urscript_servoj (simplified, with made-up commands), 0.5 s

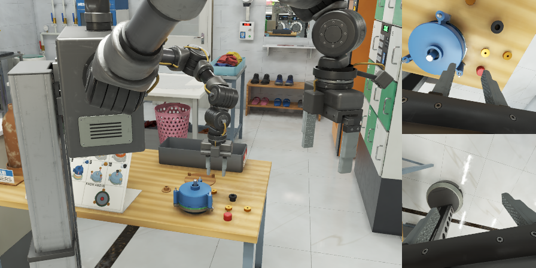R joints -18 131 19 113 -69 33 132, 416 -479 505, 0 0 -100, 0 -100 0, 110. L joints 81 30 -112 109 -67 -16 51, 436 212 156, -1 0 -100, 90 -44 0, 46. Torso joints 894. Base. Camera 30 -1045 765, 25 91 -33, 96 -26 1
right: servoj([-0.3225, 2.2844, 0.3261, 1.9638, -1.2009, 0.5776, 2.3121])
right: rq_move(0)
left: servoj([1.4165, 0.5250, -1.9614, 1.9070, -1.1656, -0.2713, 0.8953])
left: rq_move(149)
set_torso([0.894])
set_base([0.000, 0.000, 0.0000])

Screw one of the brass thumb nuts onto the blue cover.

left: servoj([1.2075, 0.4047, -1.9000, 1.4840, -1.0672, -0.2949, 1.2115])
